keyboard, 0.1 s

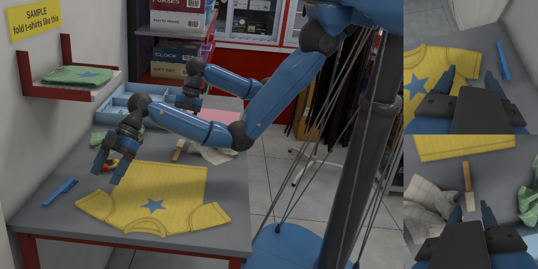R -31 547 1179, -15 96 -25, -99 -13 9, 45. L -235 555 854, -36 77 -53, -82 0 57, 70. Base. Camera 1443, 3 43 90, 100 -7 0

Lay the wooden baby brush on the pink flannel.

R> a1 f1 s1 i1 l1 L> a5 f4 w1 x3
